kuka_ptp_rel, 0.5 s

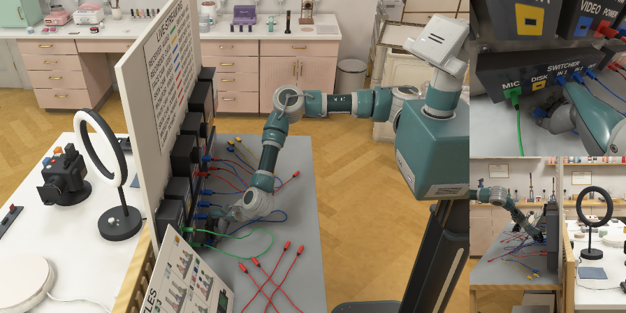R joints 90 13 -124 83 -135 68 -26, 652 -5 15, 34 26 -90, 61 -79 0, 11, tips 22 27 126, 21 58 126, 5 49 121, -10 40 66, -21 39 60. Torso joints 732. Base. Camera 576 896 972, 0 -81 -58, -100 3 -3

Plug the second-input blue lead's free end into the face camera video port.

PTP_REL {A1 0.12, A2 0.06, A3 0.04, A4 0.12, A5 0.07, A6 0.06, A7 -0.05}
GRIP(0.0)
SET_thumb({thumb_x 2.4, thumb_y 3.5, thumb_z -1.0})
SET_index({index_x -0.6, index_y 0.3, index_z 0.3})
